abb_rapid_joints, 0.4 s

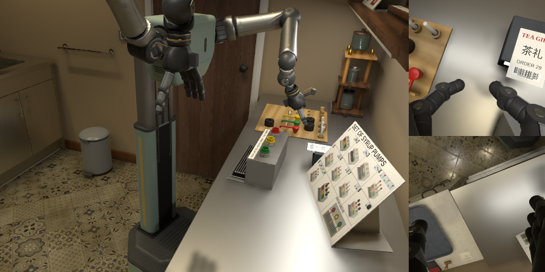R joints -10 140 6 94 -76 48 18, 449 -500 1320, 0 0 -100, 0 100 0, 126, tips 0 -75 145, 23 74 147, 0 74 147, -23 74 147. L joints 108 33 -128 112 -75 -22 -73, 554 290 1029, 36 36 -86, 52 -84 -14, 31, tips 0 25 145, 23 -100 132, 0 -24 146, -23 -102 129. Torso joints 858. Base. Camera 974 -1141 1626, -51 74 -44, 82 58 3
T_ROB_R: MoveAbsJ [-9.8,139.6,5.5,94.4,-75.6,47.8,17.9], vmax, fine, tool0;
T_ROB_R: g_MoveTo 126.1;
T_ROB_R: Set_thumb [0.0,-75.3,145.1];
T_ROB_R: Set_index [23.0,73.6,146.7];
T_ROB_R: Set_middle [0.0,73.6,146.7];
T_ROB_R: Set_ring [-23.0,73.6,146.7];
T_ROB_L: MoveAbsJ [108.2,33.4,-128.1,112.2,-74.7,-22.2,-72.9], vmax, fine, tool0;
T_ROB_L: g_MoveTo 31.0;
T_ROB_L: Set_thumb [0.0,25.2,144.6];
T_ROB_L: Set_index [23.0,-99.9,131.6];
T_ROB_L: Set_middle [0.0,-23.5,146.3];
T_ROB_L: Set_ring [-23.0,-102.3,129.1];
Set_torso [857.6];
Set_base [0.0,0.0,0.0];

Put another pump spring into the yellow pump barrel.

T_ROB_R: MoveAbsJ [-9.8,139.6,5.5,94.4,-75.6,47.7,17.9], vmax, fine, tool0;
T_ROB_L: MoveAbsJ [105.8,39.3,-130.7,101.1,-75.5,-19.7,-74.4], vmax, fine, tool0;
T_ROB_L: g_MoveTo 31.1;
T_ROB_L: Set_thumb [0.0,25.3,144.6];
T_ROB_L: Set_index [23.0,-103.3,128.3];
T_ROB_L: Set_middle [0.0,-23.2,146.2];
T_ROB_L: Set_ring [-23.0,-102.0,129.0];
